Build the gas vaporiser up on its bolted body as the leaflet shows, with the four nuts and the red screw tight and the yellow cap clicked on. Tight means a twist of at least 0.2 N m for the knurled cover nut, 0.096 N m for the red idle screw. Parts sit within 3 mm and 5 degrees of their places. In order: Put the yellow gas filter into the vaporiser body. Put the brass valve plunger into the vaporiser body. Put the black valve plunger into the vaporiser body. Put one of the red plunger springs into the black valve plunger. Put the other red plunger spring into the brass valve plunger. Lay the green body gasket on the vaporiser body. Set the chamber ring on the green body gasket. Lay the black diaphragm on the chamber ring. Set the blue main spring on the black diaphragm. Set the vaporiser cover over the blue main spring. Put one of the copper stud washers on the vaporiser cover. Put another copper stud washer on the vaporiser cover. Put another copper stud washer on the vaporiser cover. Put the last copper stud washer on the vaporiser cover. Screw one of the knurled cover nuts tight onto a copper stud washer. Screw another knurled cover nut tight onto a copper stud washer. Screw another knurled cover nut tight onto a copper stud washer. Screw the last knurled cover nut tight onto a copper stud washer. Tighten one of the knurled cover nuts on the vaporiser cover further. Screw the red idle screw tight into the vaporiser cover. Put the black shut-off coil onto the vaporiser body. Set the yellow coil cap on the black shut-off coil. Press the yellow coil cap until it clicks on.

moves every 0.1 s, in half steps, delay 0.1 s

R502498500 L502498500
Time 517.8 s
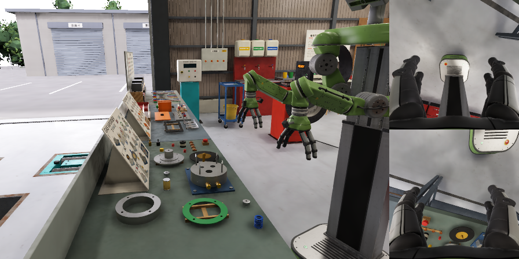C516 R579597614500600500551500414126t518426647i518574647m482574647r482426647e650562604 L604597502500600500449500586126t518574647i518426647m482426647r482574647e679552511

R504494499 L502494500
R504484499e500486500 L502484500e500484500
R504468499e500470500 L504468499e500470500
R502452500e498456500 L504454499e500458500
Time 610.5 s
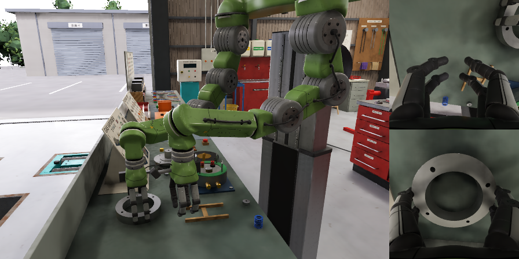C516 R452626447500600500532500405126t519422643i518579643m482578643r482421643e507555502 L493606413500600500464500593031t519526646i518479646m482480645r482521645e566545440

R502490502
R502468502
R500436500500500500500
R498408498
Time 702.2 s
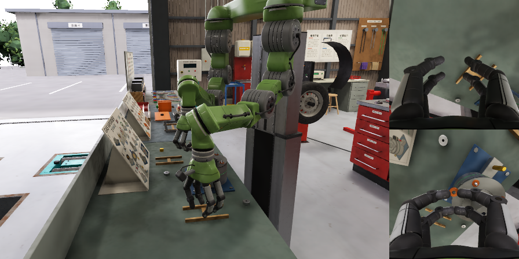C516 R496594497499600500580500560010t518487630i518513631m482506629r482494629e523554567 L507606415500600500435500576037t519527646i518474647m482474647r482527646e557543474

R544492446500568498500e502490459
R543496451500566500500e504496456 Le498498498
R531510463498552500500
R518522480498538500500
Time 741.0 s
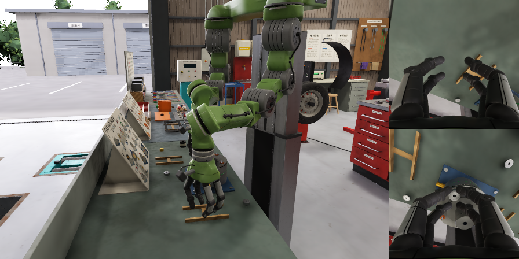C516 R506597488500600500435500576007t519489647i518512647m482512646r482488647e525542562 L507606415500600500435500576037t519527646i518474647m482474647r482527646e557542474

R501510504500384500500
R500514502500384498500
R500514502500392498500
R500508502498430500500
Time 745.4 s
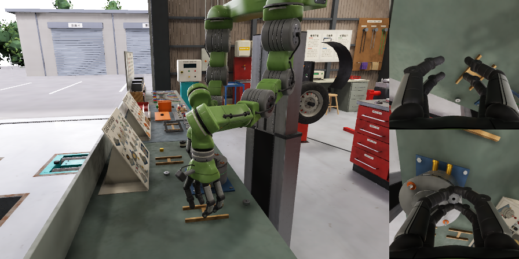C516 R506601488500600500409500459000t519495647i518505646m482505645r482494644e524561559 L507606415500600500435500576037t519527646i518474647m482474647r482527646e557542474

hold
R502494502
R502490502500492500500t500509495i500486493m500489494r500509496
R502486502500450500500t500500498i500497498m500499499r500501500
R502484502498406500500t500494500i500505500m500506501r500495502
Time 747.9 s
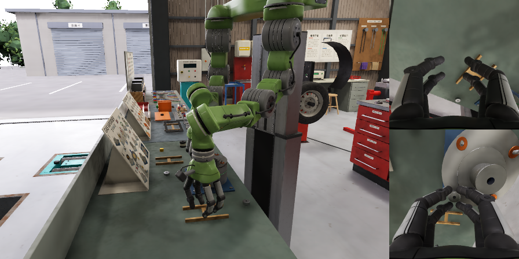C516 R506600487500600501595499531005t519490647i518511646m482510646r482491647e525549561 L507606415500600500435500576037t519527646i518474647m482474647r482527646e557542474

Rt500504498i500497499m500498499r500503499
Rt500508496i500489496m500491495r500509495
Rt500512493i500482492m500484491r500516491
Rt499513493i500482491m500482490r500518490
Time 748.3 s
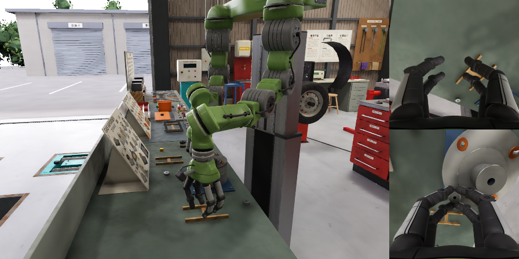C516 R506600488500600501595499531000t519494646i518510646m482507646r482494646e525549561 L507606415500600500435500576037t519527646i518474647m482474647r482527646e557542474

R503498504498506500500
R501498504498544500500
R501498504498584500500
R501498504500606502500
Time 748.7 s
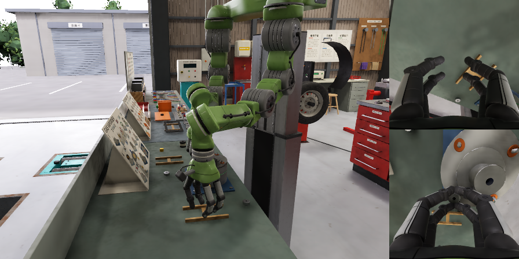C516 R506601488501600500598499520000t519496645i518506645m482506645r482495645e525550562 L507606415500600500435500576037t519527646i518474647m482474647r482527646e557542474

R503498504500610502500
R501498504500612500500
R501498504500610500500
R501498504500610500500
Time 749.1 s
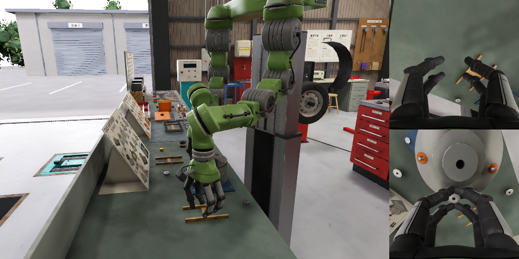C516 R506601488500600500584500446000t519496645i518506645m482506645r482495645e525553562 L507606415500600500435500576037t519527646i518474647m482474647r482527646e557542474

R503498504500610500500
R501498504498612500500
R501498504498612500500
R501498504500610500500i500488494
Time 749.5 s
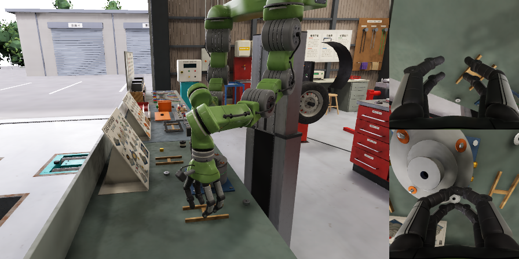C516 R506601488500600500521500402000t518497644i518504643m482506645r482495645e525556561 L507606415500600500435500576037t519527646i518474647m482474647r482527646e557542474

R501498504500610500500t500510495
R500498502500610500500m500485492
R500498502500606500500
R500498502500584500500m500484492
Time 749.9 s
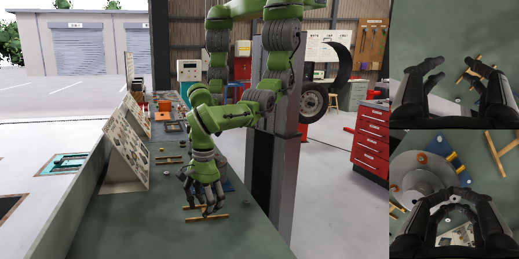C516 R506601488500600500446500416000t519496645i518503643m482505645r482498644e525558560 L507606415500600500435500576037t519527646i518474647m482474647r482527646e557542474

R500498502498560500500
R500498502498546500500t500509495i500491496m500486493r500511494
R500498502500542500500t500508496i500494498m500489495r500508496
R500498502500542500500t500509496i500493497m500487494r500510496
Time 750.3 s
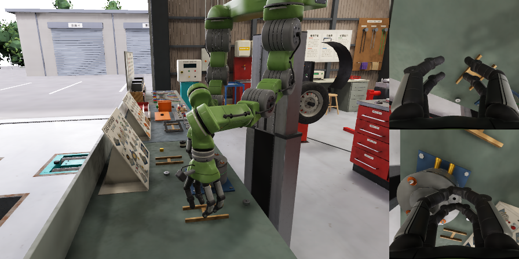C516 R506601488500600500413500451000t519495646i518503643m482505645r482499644e525560560 L507606415500600500435500576037t519527646i518474647m482474647r482527646e557542474

R500498502500528500500t500508496i500494497m500488494r500509496
R501498504500512500500t499510495i500492496m500486493r500511494
Rt499511494i500490495m500484492r500513493
Rt500513494i500489494m500482491r500514492
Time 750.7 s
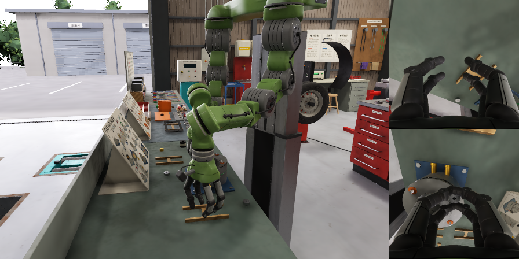C516 R506601488500600500405500470000t519495646i518502643m482505645r482499644e524562560 L507606415500600500435500576037t519527646i518474647m482474647r482527646e557542474

hold
hold
Ri500488494r500514492
R501498504
Rt499513493m500481490
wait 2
R501496504t500511494i500489495m500483491r500513493
R501494504t500502497i500499499m500493495r500502498
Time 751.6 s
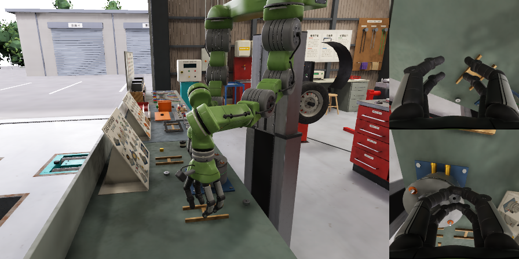C516 R506601488500600500405500470000t519496646i518503643m482506646r482499644e524562560 L507606415500600500435500576037t519527646i518474647m482474647r482527646e557542474

R501484504t500489500i500512502m500508499r500487502
R501478504500494500500t499483501i500519504m500515501r500480503
R501482504500456500500t500485501i500517503r500483502
R500492502500416500500m500509501r500488501
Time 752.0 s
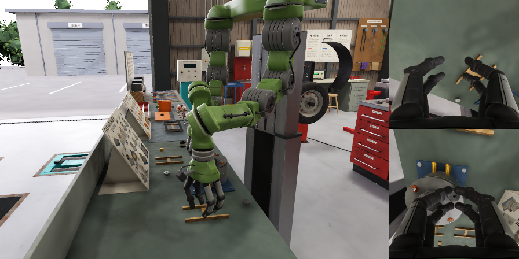C516 R506598488500600500405500469010t519486646i518512645m482512645r482490645e524561559 L507606415500600500435500576037t519527646i518474647m482474647r482527646e557542474

R503500504500394500500t500498500m500504500r500489501
R503502505500388500500r500490502
R501500506500388500500
R501498504500388500500r500500501
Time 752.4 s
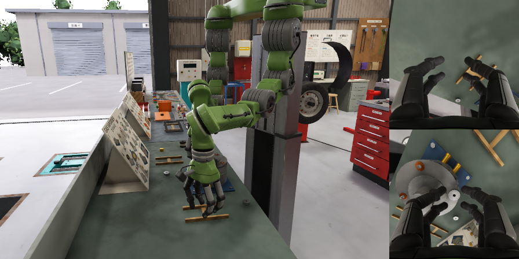C516 R506597488500600500445500416027t519478646i518522646m482521646r482477646e524559559 L507606415500600500435500576037t519527646i518474647m482474647r482527646e557542474

R500498502500388500500r500503500
R500498500500388500500
R500498502500388500500
R500498502500390500500
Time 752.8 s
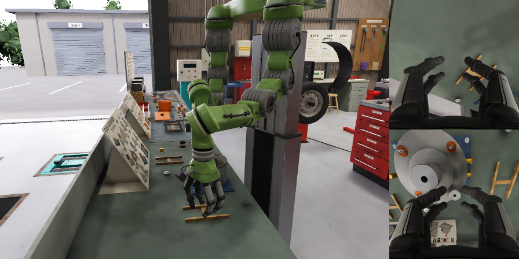C516 R506597488500600501522500402027t518479646i518522646m482521646r482478647e524557560 L507606415500600500435500576037t519527646i518474647m482474647r482527646e557542474

R498500498500390500500
R496500491500388500500
R499498486500388500500
R503498485500388500500
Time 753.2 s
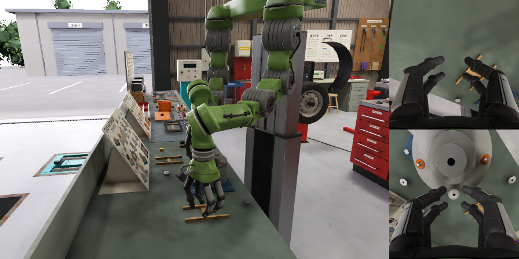C516 R505597487500600501590500456027t518479646i518522646m482521646r482478647e524553559 L507606415500600500435500576037t519527646i518474647m482474647r482527646e557542474

R510498488498390498500
R513500493498398498500
R512502500500432500500
R507506503
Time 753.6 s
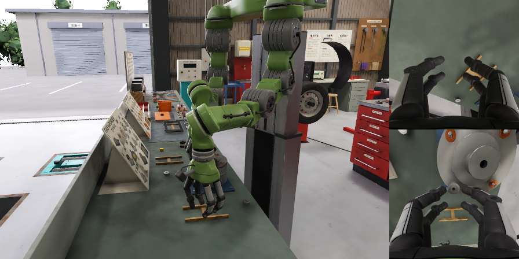C516 R507597484500600500598500521027t518479646i518522646m482521646r482478647e524551558 L507606415500600500435500576037t519527646i518474647m482474647r482527646e557542474

R503508504
R500508502
R498504502
R498500502498500500500
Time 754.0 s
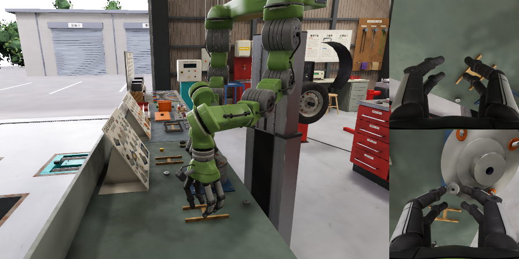C516 R508599484500600501594500533027t518479646i518522646m482521646r482478647e525551558 L507606415500600500435500576037t519527646i518474647m482474647r482527646e557542474

R501500504
hold
Rt500502500i500498500m500498500r500504499
Rt500504500i500496500m500495500r500506499
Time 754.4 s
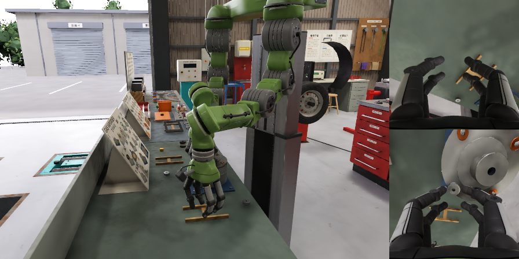C516 R507599484500600500594500533027t518479646i518522646m482521646r482478647e525552558 L507606415500600500435500576037t519527646i518474647m482474647r482527646e557542474

R500498502t500504500i500496500r500505500
Rt500499500i500496500m500495500r500504500
Rt500499500i500500501m500495500r500504500
Rm500495500r500505500
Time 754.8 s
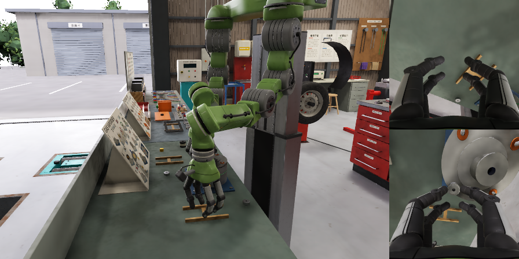C516 R507599484500600500594500533022t518481647i518519647m482517646r482484647e525552558 L507606415500600500435500576037t519527646i518474647m482474647r482527646e557542474

Rm500495500r500505500
Ri500500499m500495500r500505500
Rm500495500r500505500
Rm500495500r500505500
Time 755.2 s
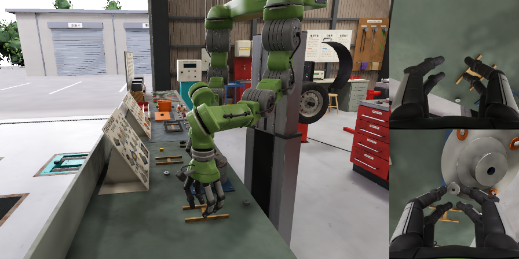C516 R507599484500600500594500533024t518480647i518519647m482511647r482489647e525552558 L507606415500600500435500576037t519527646i518474647m482474647r482527646e557542474

Rm500495500r500505500
Rt500507498i500490497m500491496r500509496
Rt500520491i500472487m500474484r500525484
Rt500528486i500462479m500465474r500535474
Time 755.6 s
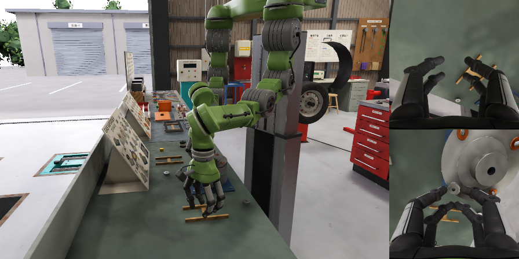C516 R507599484500600500594500533021t518481646i518518646m482506647r482494647e525552558 L507606415500600500435500576037t519527646i518474647m482474647r482527646e557542474

Rt500521491i500471485m500470481r500529481
Rt500518491i500471484m500470480r500530480
Rt500519490i500470483m500469479
Rt500520490i500469482m500468478r500532478
Ri500468481m500467477
R499502504500500500500t500521489i500467481m500466476r500533477
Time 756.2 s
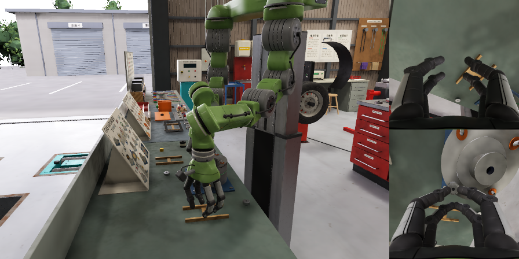C516 R508599484500600500595500533010t518487644i518513645m482505645r482495645e525551558 L507606415500600500435500576037t519527646i518474647m482474647r482527646e557542474

R499506504500502500500t500522488i500466479m500465475r500534475
R498508502500504500500t500523488i500465479m500464474r500535475
R498512502500506500500t500523487i500464478m500464473r500536473
R496516503500514500500t500524486i500463476m500463471r500537472
R492516502500550500500
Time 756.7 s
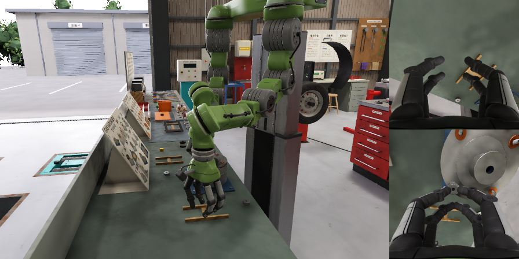C516 R507599484500600500595500530010t518487644i518513645m482505645r482495645e525551558 L507606415500600500435500576037t519527646i518474647m482474647r482527646e557542474

R486516503500588500500t501526486i500461475m500461470r500538470
R483516505500608500500t501526485i500461474m500461469r500539469
R481516508500614500500
R482516514500616500500
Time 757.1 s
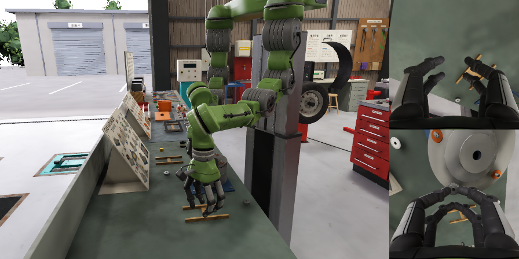C516 R505599484500600501598500480010t518487644i518513645m482505645r482496645e524553556 L507606415500600500435500576037t519527646i518474647m482474647r482527646e557542474

R485516515498608500500
R490516512498570502500
R496516509500530502500
hold
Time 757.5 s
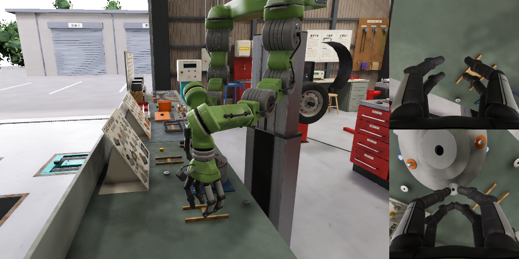C516 R503599485501600500563500422010t517487644i518513645m482505645r482496645e523555557 L507606415500600500435500576037t519527646i518474647m482474647r482527646e557542474

hold
R496516511500540502500
R493514516500574502500
R495514515500562502500
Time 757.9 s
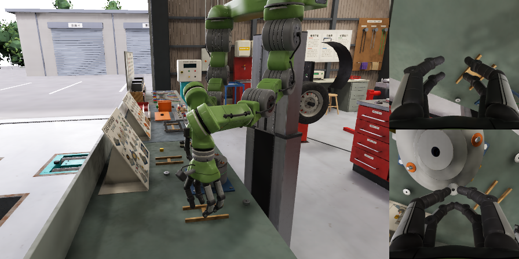C516 R502599486501600500554500416010t517487644i518513644m482505645r482496645e523555557 L507606415500600500435500576037t519527646i518474647m482474647r482527646e557542474

hold
hold
hold
hold
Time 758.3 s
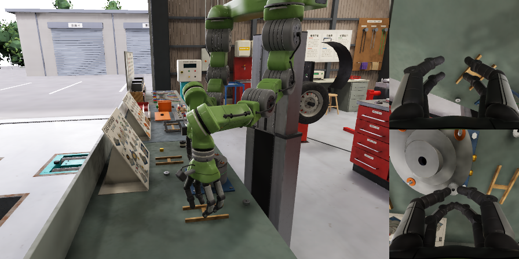C516 R502599487501600500530500405010t516487644i518513644m482505645r482496645e523556558 L507606415500600500435500576037t519527646i518474647m482474647r482527646e557542474

hold
hold
R500516508498502500500t502524487i500464477m500464473r500536473
R498510509494502499500t501513494i500478490m500481488r500519488
R496482513494502499500t501500501i500497500m500504499r500496499
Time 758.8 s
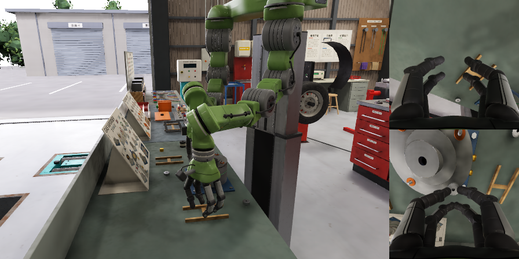C516 R502599487501600499530498405010t517488644i518513645m482505645r482495645e523557558 L507606415500600500435500576037t519527646i518474647m482474647r482527646e557542474

R490456522494502499500t501494503i500504502m500513502r500487502
R471460551492504500500t501491504i500504501m500512502
R456488584494504499500t501494502i500506502r500491502
R447508602496506499500t501499500
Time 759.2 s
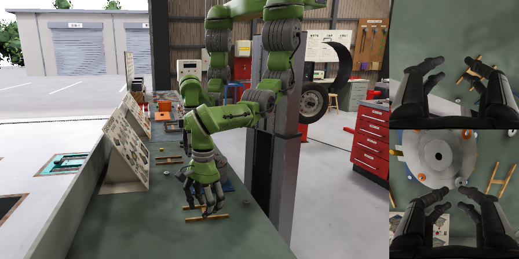C516 R498593493502600493528493404018t518482647i518517647m482516647r482485647e523557563 L507606415500600501435500576037t519527646i518474647m482474647r482527646e557542474

R445514603500506500500
R445518601e514502560
R442518597502504502500e516498552
R435518593502506502500
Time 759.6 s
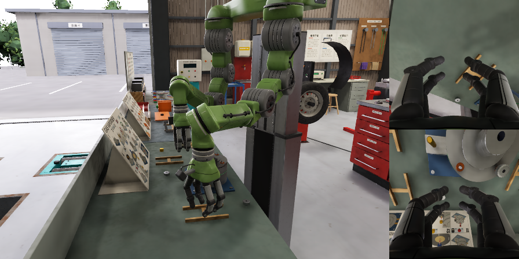C516 R486596513502600492525492404020t519482647i518518647m482518647r482482647e525559578 L507606415500600500435500576037t519527646i518474647m482474647r482527646e557542474

R425518584502506502500
R413516566500504500500
R401514554500504500500
R403514558502506502500
